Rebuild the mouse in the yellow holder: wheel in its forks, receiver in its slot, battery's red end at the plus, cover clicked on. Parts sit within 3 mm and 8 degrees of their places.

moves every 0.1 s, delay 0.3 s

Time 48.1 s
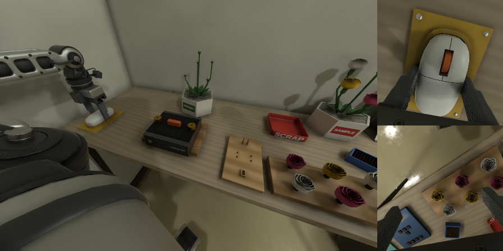C540 R587526262500600500423500564110e603485194 L409575356500600501595500468057e388518286 E540540

L500501500e500503502
L500497500e500501501
Le501498502
hold
L500499500
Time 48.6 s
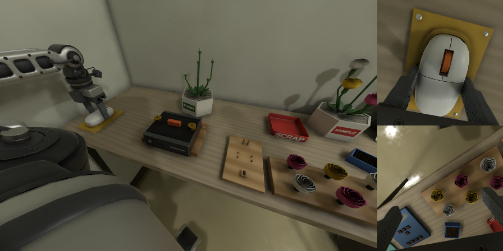C540 R587526262500600500423500564110e603485193 L409575355500600500595500468057e388519286 E540540

hold
hold
hold
L500502500
L500503500
L500502500
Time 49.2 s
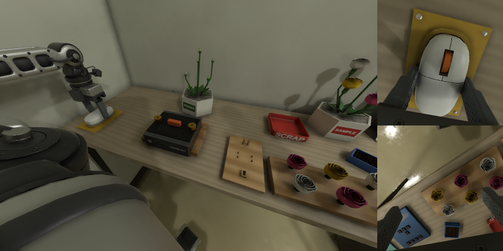C540 R587526262500600500423500564110e603485193 L410574355500600500595500468057e388518286 E540540

L500501500
hold
hold
L500501500499500500523
hold
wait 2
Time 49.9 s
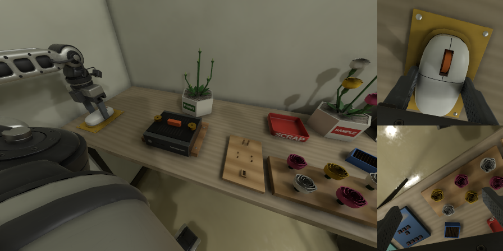C540 R587526262500600500423500564110e603485193 L410575355500600501595500468058e388518286 E540540

L500494500
L500484500
L501476500
L502473499
L506472495
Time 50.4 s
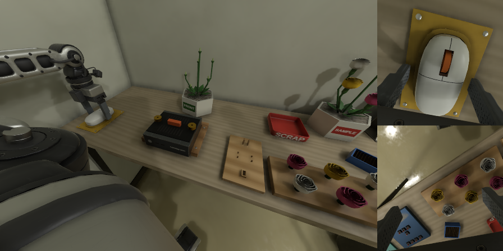C540 R587526262500600500423500564110e603485193 L410574355500600500595500468080e388518286 E540540

L513471489
L519471484e501490495
L522472483e503481493
L520476485e504477492
L515482488e505479493
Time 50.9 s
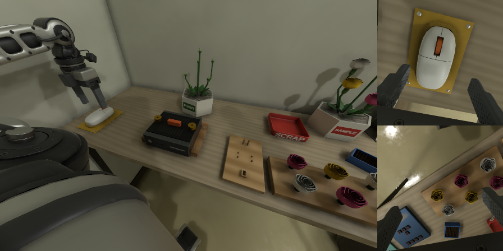C540 R587526262500600500423500564110e603485193 L414557352500600500595500468080e389515285 E540540

L509490493e504486495
L504496497e502494498
hold
hold
hold
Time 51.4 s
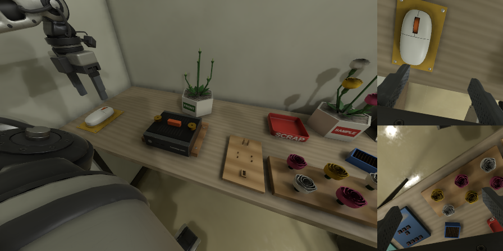C540 R587526262500600500423500564110e603485193 L422548346500600500595500468080e391506282 E540540

hold
hold
hold
hold
hold
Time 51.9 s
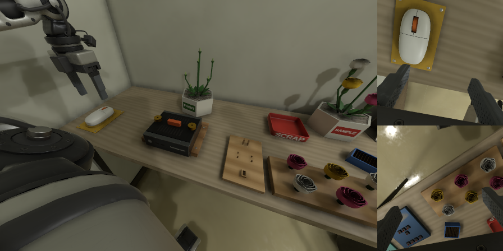C540 R587526262500600500423500564110e603485193 L422547345500600500595500468080e391506282 E540540

hold
hold
hold
hold
hold
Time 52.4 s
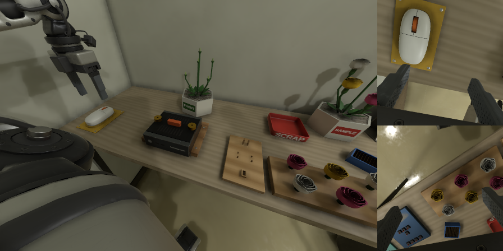C540 R587526262500600500423500564110e603485193 L422547345500600500595500468080e391506282 E540540

done
